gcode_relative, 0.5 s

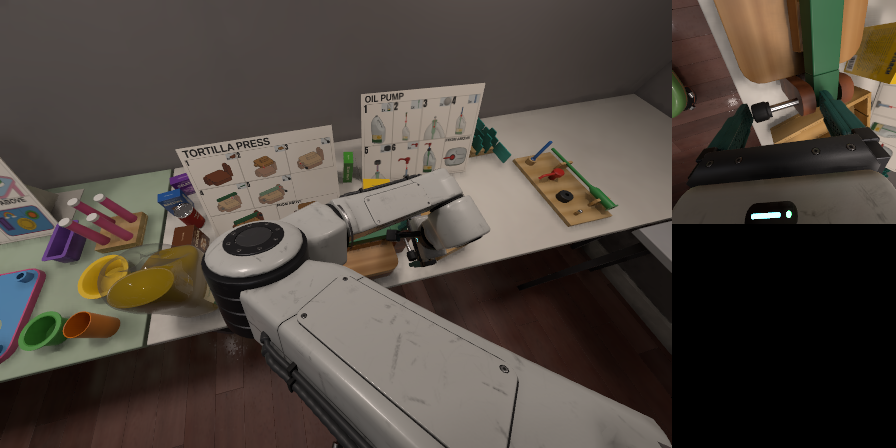R 696 -77 125, 26 0 -97, 97 -2 26, 94. Base. Camera 506 179 682, 47 -12 -87, -25 -97 0

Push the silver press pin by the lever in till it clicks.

G91 G1 X8.1 Y0.0 Z2.1 A0.0 B0.2 C-0.1 S56.8
M100 (base) 0.3 0.2 0.0
